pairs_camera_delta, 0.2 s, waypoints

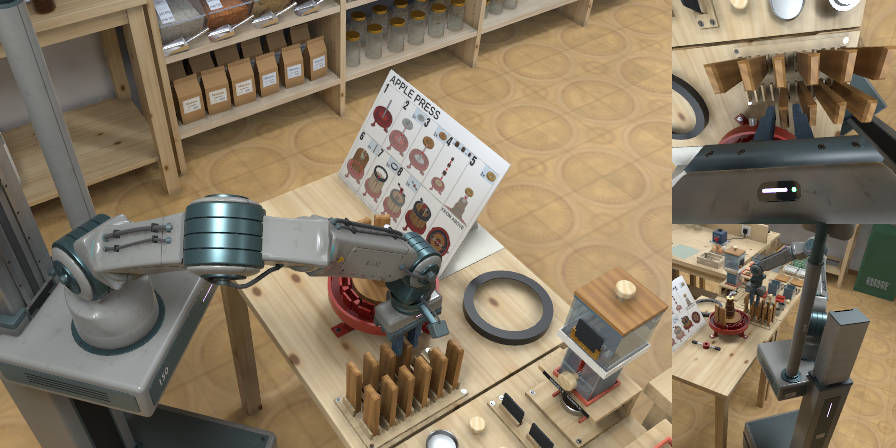R 124 217 1256, 1 71 70, -85 38 -37, 23. Base. Camera 1936, 0 -72 -70

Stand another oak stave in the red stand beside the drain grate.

position x=+0 y=-1 z=+0 grip=-23 | base forward=+0 left=+0 turn_left=+0.0
